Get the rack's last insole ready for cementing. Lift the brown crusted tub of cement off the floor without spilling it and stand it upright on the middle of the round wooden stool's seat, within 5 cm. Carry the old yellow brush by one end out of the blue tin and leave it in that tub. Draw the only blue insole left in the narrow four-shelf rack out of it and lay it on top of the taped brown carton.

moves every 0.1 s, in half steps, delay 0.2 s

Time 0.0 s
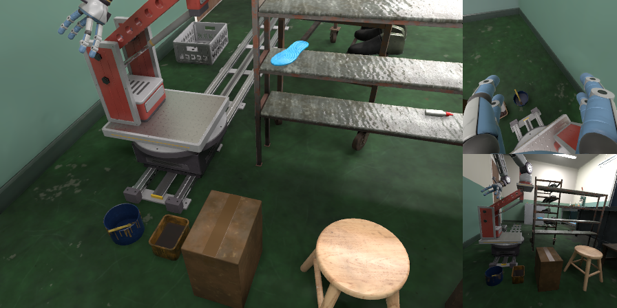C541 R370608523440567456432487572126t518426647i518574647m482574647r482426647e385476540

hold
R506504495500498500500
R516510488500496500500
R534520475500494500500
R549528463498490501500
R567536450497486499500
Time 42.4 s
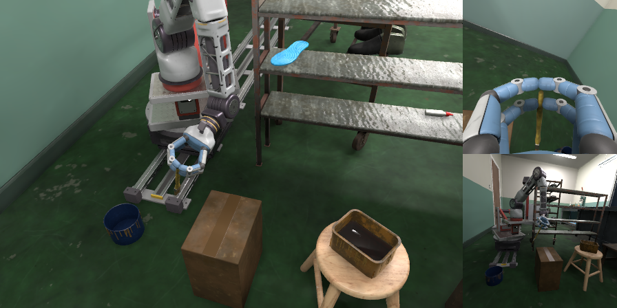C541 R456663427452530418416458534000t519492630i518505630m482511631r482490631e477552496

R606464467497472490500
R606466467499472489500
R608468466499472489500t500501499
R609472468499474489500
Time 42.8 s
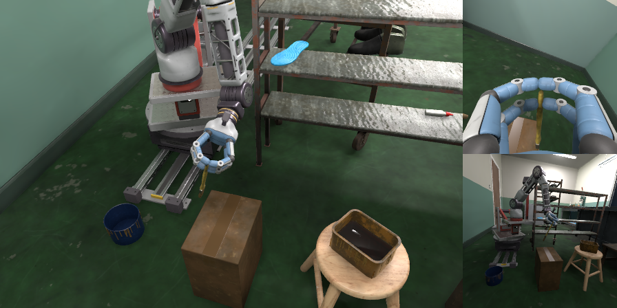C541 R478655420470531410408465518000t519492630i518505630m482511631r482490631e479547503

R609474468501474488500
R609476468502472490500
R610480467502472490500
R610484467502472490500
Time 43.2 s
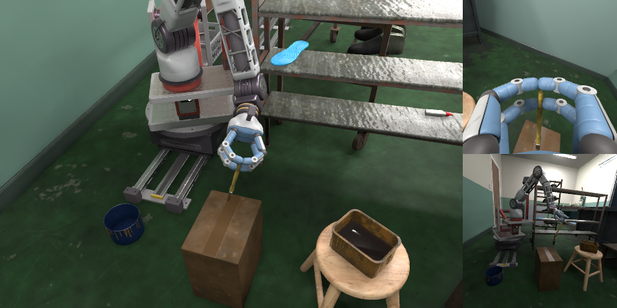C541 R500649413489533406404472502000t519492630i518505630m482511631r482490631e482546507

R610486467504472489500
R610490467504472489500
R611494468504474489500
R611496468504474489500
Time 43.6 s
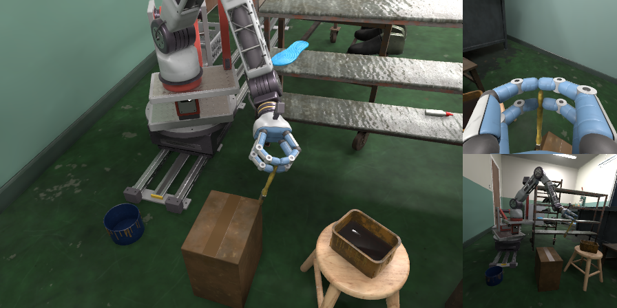C541 R523646406508534406404478483000t519492630i518505630m482511631r482490631e484547507

R611500468504472489500
R611506468504472489500
R612512470506472490500
R614514469506472490500
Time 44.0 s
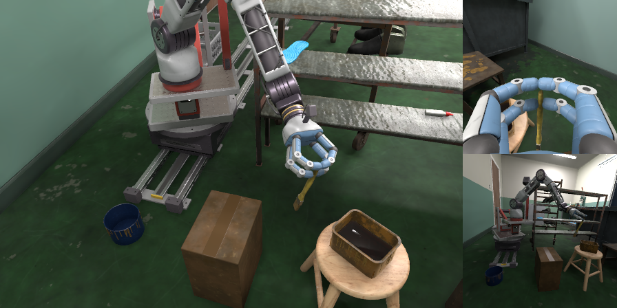C541 R546645400527535410407485466000t519492630i518505630m482511631r482490631e489553504

R612518470506474490500
R610522471506474490500
R601524475507476492500
R587524478507478492500
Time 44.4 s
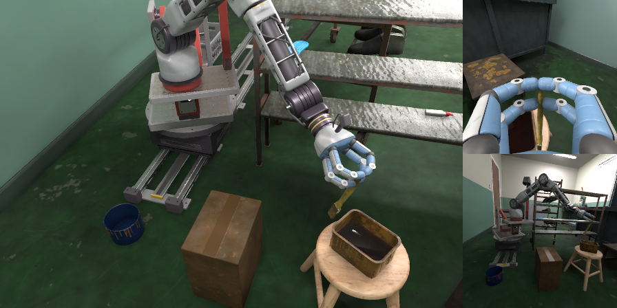C541 R569647394545537419414493449000t519492630i518505630m482511631r482490631e495563499

R566520484505482496500
R543514488503488496500
R522508494
hold
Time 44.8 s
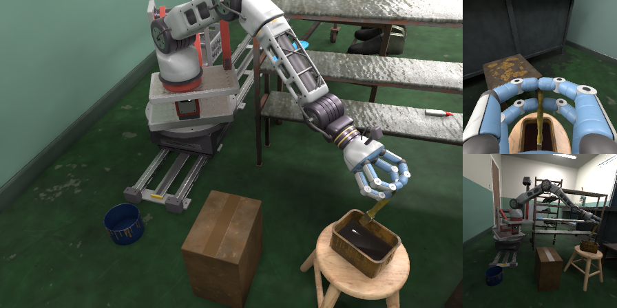C541 R587651390558538428422499437000t519492630i518505630m482511631r482490631e500575494

hold
hold
hold
hold
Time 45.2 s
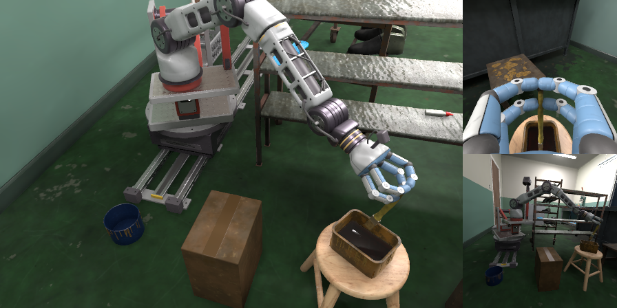C541 R590652389560538429424500435000t519492630i518505630m482511631r482490631e501577493

hold
Ri500497499
hold
hold
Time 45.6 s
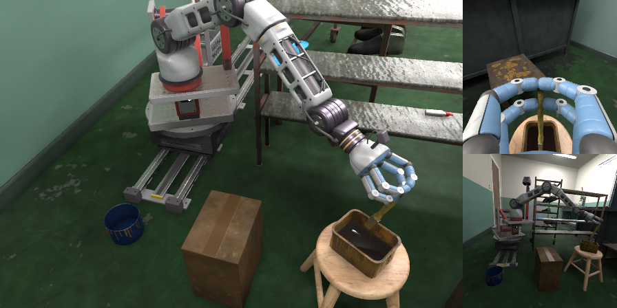C541 R590652389560538429424500435000t519492630i518505630m482511631r482490631e501577493

hold
Rt500502499
R500502500
R502514499
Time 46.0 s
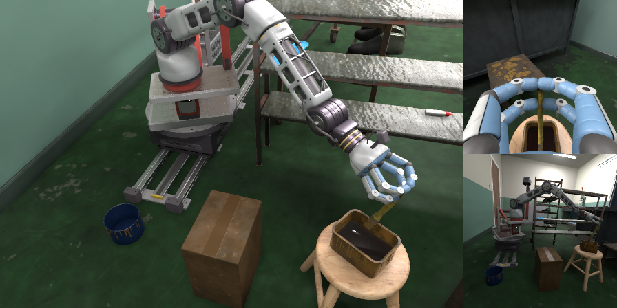C541 R590652389560538429424500435000t519492630i518505630m482511631r482490631e501577493

R505530497
R510554493
R514570489
R522574481499500498500i500498498
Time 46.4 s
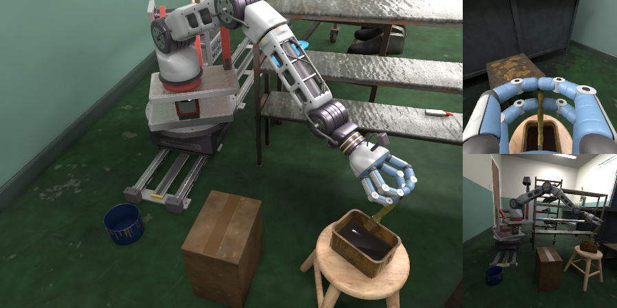C541 R590655389560538429424500435000t519492630i518505630m482511631r482490631e502579492

R528564471
R534550464496500497500
R535542461496500495500i500498499
R533538462496500495500
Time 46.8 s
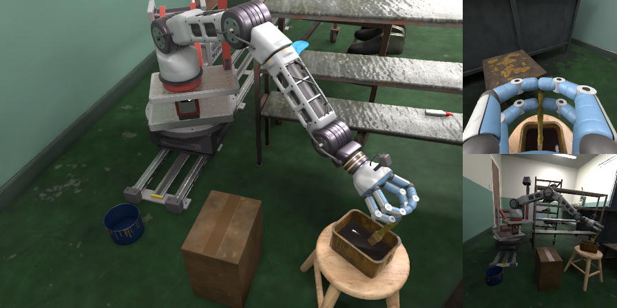C541 R594668385560537429424500435000t519492630i518505630m482511631r482490631e505593488

R529540464496500495500
R523544473494500496500
R515550484494500496500
R505550496496500495500
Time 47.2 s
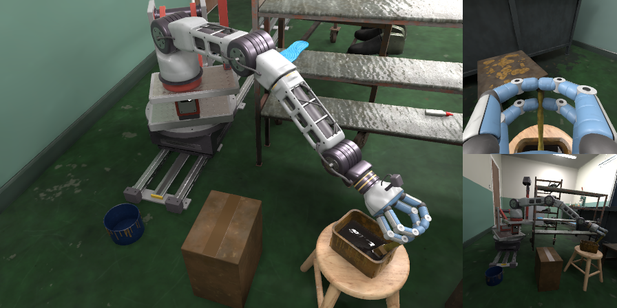C541 R601677377561534428424500435000t519492630i518505630m482511631r482490631e508613486

R497546504
R491540509
R489540514
R487534515
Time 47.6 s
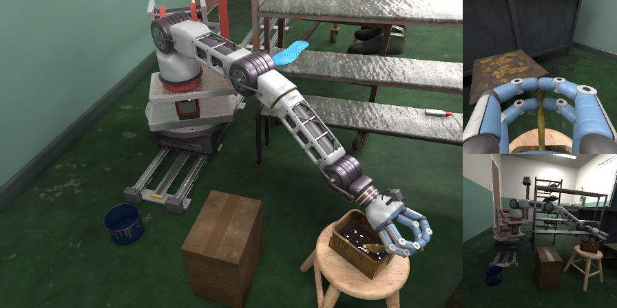C541 R603686375562530427424500435000t519492630i518505630m482511631r482490631e508626485

R487528515
R491516509t500501499
hold
hold
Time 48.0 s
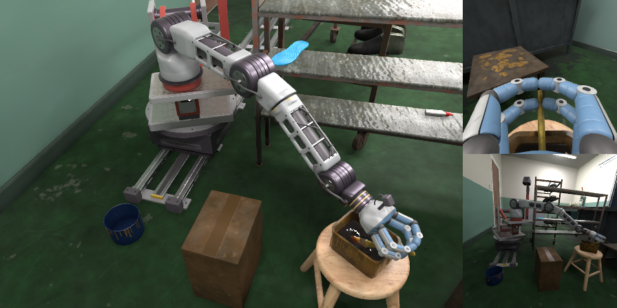C541 R600693378562530427424500435000t519492630i518505630m482511631r482490631e508626485

hold
Rt500500501i500499500m500497499r500503499
Rt500493506i500508507m500504504r500496504
Rt500470518i500533519m500529517r500470517
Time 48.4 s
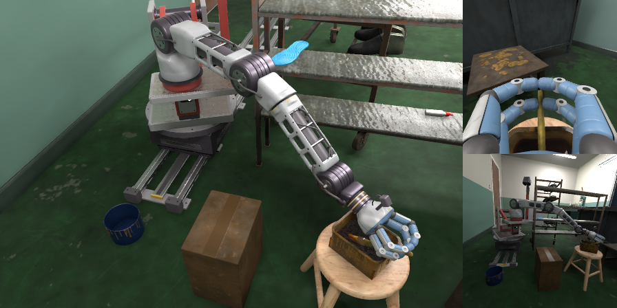C541 R600694379562530427424500435000t519492630i518505630m482511631r482490631e508626485

Rt500445517i500558517m500551517r500448517
Rt500448509i500558508m500552510r500448510
Rt500464499i500537499
Ri500518496m500518497r500482497
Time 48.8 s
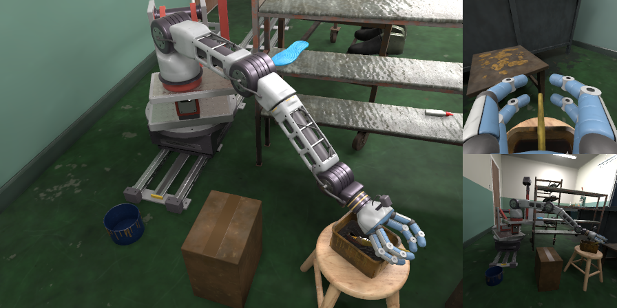C541 R600694379562530427424500435056t519462648i518534649m482536647r482464647e508626485

Rm500509498r500491498
Rt500497499
Rm500502499
R498496501t500503500i500498500m500497500r500502500
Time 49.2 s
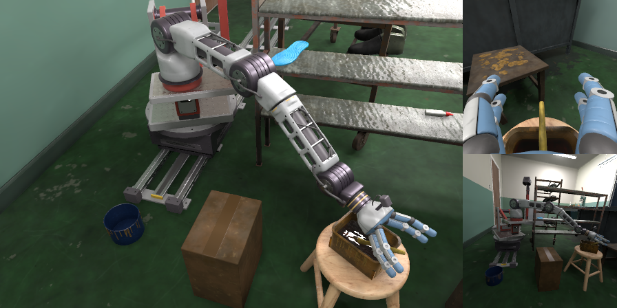C541 R600694379562530427424500435126t519427647i518572647m482572647r482428647e508626485

R495486504
R492470511i500497500
R485454519t500502501i500496501m500497501r500503501
R477446527t500512503i500482504m500482504r500518504
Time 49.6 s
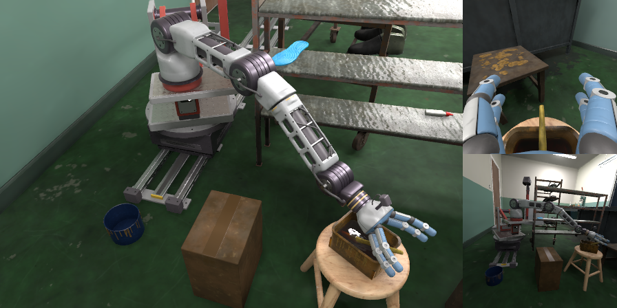C541 R599693379562530427424500435126t519428647i518572647m482571647r482429647e508624485

R470448534t500501499i500498499m500499499r500501499
R470458534t500501498i500500498m500500498r500500498
R475468527498500501500t500499499i500503499m500504499r500496499
R485482516t500511502i500484502m500484502r500516502
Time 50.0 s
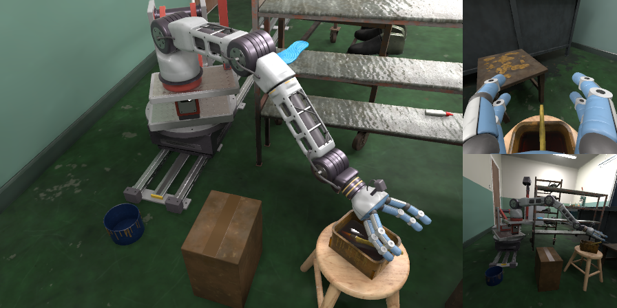C541 R595683384562530427424500435109t519436649i518561649m482561650r482439649e507607486

R493492508t500500499i500501499m500501499r500499499
Rt500498499i500504499m500503498r500497498
Ri500509498
hold
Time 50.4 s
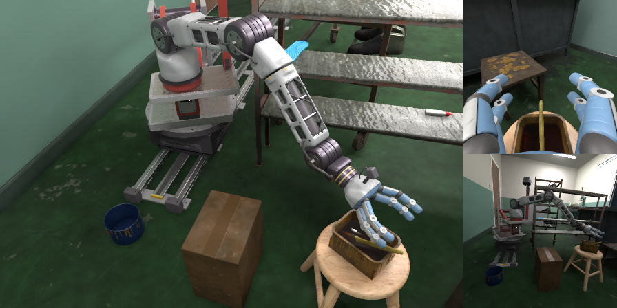C541 R592679388562529427424500435101t519440648i518556649m482557649r482443649e506599487

Rt500501500i500501500m500500499r500500499
R497500508498496501500r500501500
R492500520497492504500t500503500i500499500m500499500
R483498535495484507500i500498500m500497501r500503501
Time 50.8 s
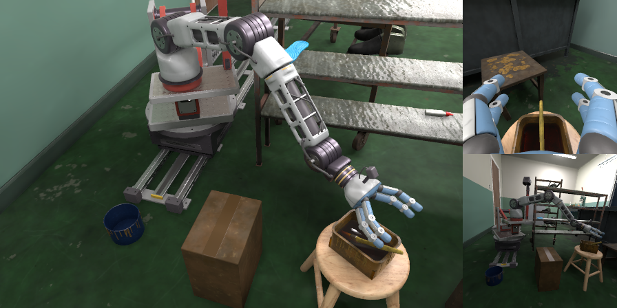C541 R592679388562529427424500435114t519435647i518565647m482565647r482435646e506598487

R477494549491478509500t500509501i500488502m500487502r500513502
R470494561487472511500t500501500i500499500m500497500r500503500
R466496572486468511500t500502499i500498499m500497499r500503499
R464496577486466513500t500500499i500499499m500500499r500501499
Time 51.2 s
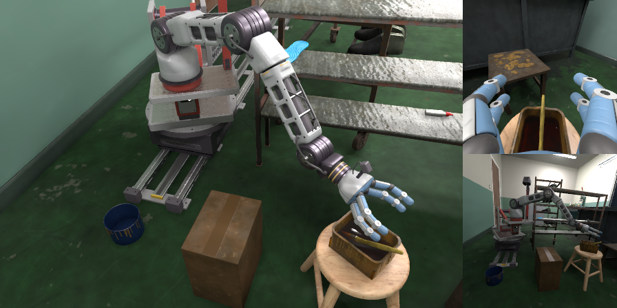C541 R589678395567529432431494428107t519439647i518562647m482560647r482439647e504593488

R462494578484466512500t500502499m500497499r500503499
R461492576483464510500t500504500i500496500m500496500r500505500
R461496576483464510500t500505500i500496500m500495500r500505500
R463494576483464510500i500496499m500495500r500505500
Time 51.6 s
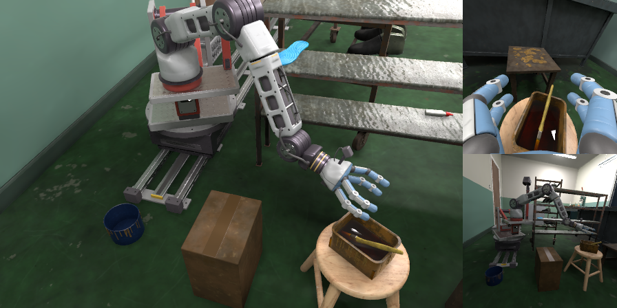C541 R583677408577529444446483417101t519441646i518559647m482557647r482443647e499583488

R463494576482466509500t500504500i500495500m500495500r500505500
R462494574482464509500t500503500i500495500m500494500r500505500
R462496574481464507500t500504500i500495500m500494500r500505500
R464492573480464505500t500506500i500495500m500494500r500505500
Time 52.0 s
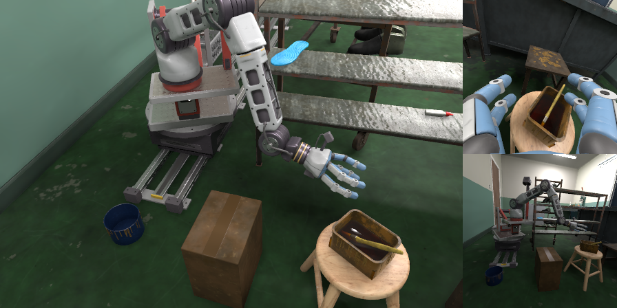C541 R575676426588529462471468410091t519447646i518553646m482551646r482450646e493576488

R464494573480466505500t500504500i500495500m500495500r500505500
R464492573480464505500t500506500i500495500m500495500r500505500
R465494575480464505500t500507500i500495500m500495500r500505500
R464494573481464502500t500508500i500495500r500505500
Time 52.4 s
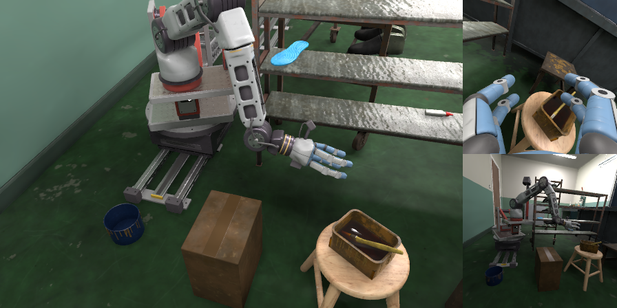C541 R567675441593529479494455411079t519453646i518548647m482544646r482455646e488571487

R466494572480464501500t500503500i500495500m500497500
R466494572480464501500t500503500i500495500
R466494572480464501500t500506499i500492499m500491499r500509499
R466492572479464499500t500501500i500499500m500499500r500501500
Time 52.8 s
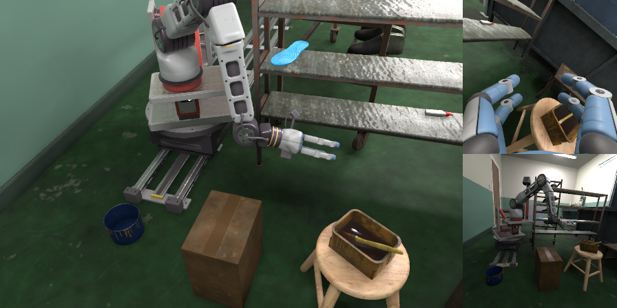C541 R560673457595530498516443419066t519460646i518542647m482539646r482461646e484567487

R469494573481464498500i500499500
R469494573480466496500t500498501i500501501
R469494573480466496500
R469494573482464495500
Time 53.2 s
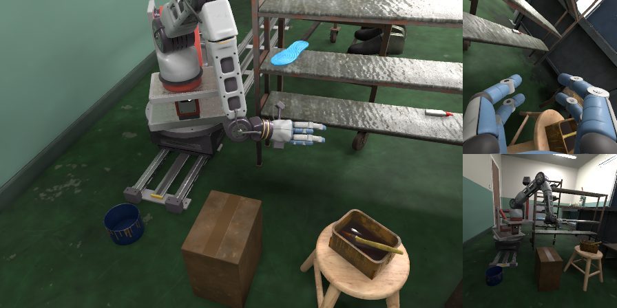C541 R553672472594530517534433434059t519462646i518538646m482536646r482464646e480564488

R471494574482464495500
R473496573483464493500
R473494573483464493500
R475494572483464493500
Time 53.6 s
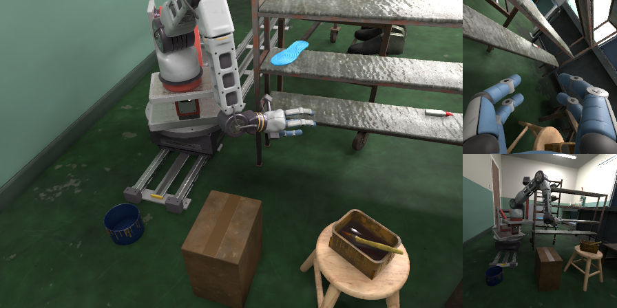C541 R547671487589531535545424453060t519462647i518538647m482538646r482462646e479562489

R476492574482464491500
R477494576484466490500
R478494575484466490500
R480494574486464489500
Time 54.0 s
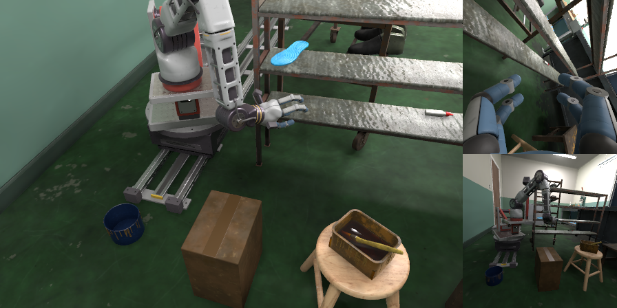C541 R542670503580531551549417474060t519462647i518538647m482538646r482462646e480559491

R480494574486464489500
R480496574486464489500
R481494576487464486500
R486496576487464486500
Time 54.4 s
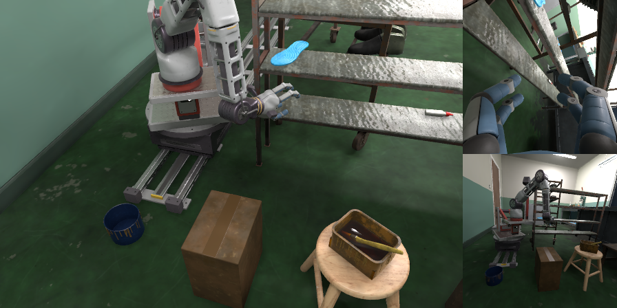C541 R537669518568532566546412494060t519462647i518538647m482538646r482462646e483557495

R486494576489464486500
R488494577489464486500
R488496577490466485500
R491496578490466485500
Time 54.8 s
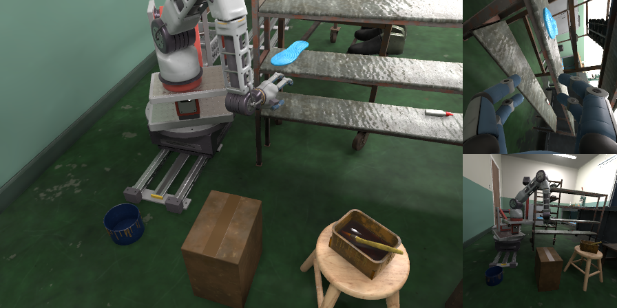C541 R533668534554533578537408513060t519462647i518538647m482538646r482462646e488555500

R491496578490466485500
R495496571491466486500
R495496563494470487500
R498498546496478491500
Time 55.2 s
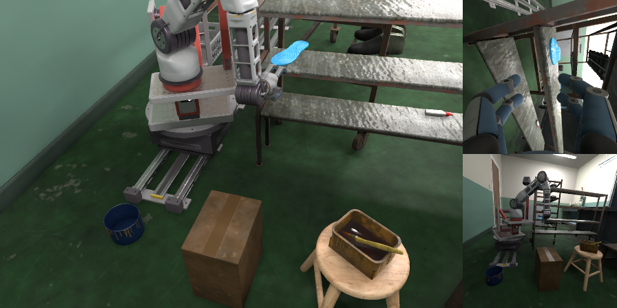C541 R531667549538533586522406527060t519462647i518538647m482538646r482462646e494554508

R498498532498486492500
R499500516
R499500507499498498500
hold
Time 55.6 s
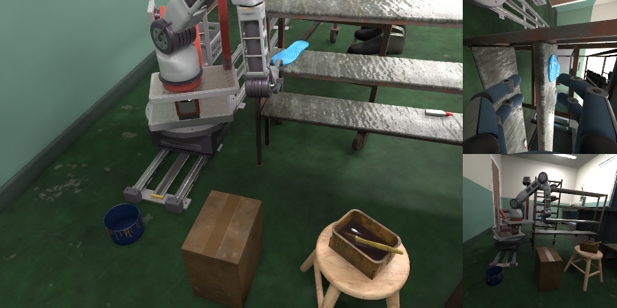C541 R529666559526534590510406533060t519462647i518538647m482538646r482462646e499553514

hold
hold
R503502512
R508506525
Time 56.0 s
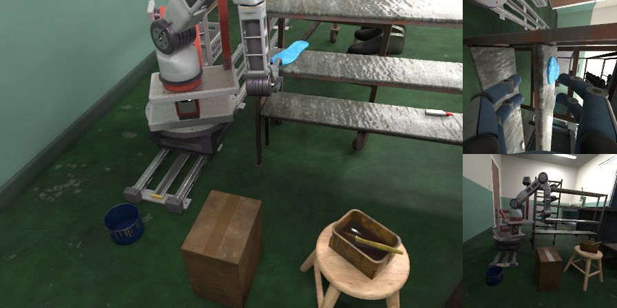C541 R529666560525534590509406533060t519462647i518538647m482538646r482462646e500552515

R511512546
R516516561
R520518573500498500500
R520520575
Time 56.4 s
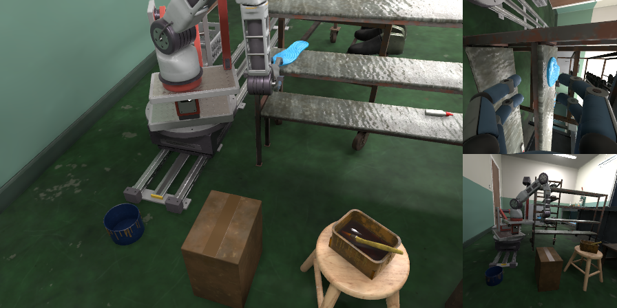C541 R531667565525534590509406533060t519462647i518538647m482538646r482462646e502553517

R517520567
R515520555
R511520537
R505522520
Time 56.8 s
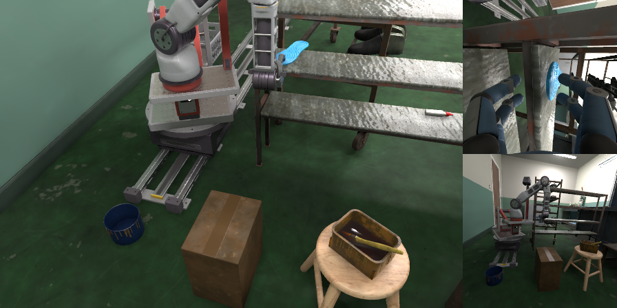C541 R534671579524534591509406533060t519462647i518538647m482538646r482462646e511556526

R502514508
hold
Ri500496499m500496500
Ri500495499m500495500
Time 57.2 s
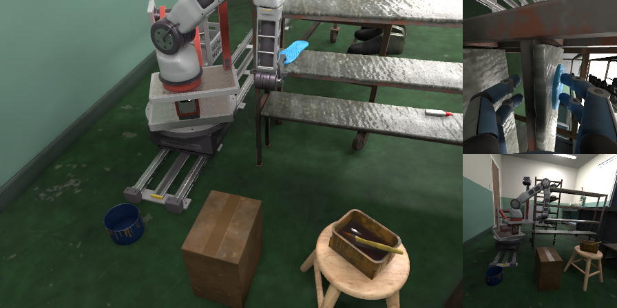C541 R536674584525534591509406533064t519462647i518542647m482542646r482462646e516559529

Ri500494499m500494500
R498502492m500493501
R494500478i500493500
R489500463i500492500m500492500
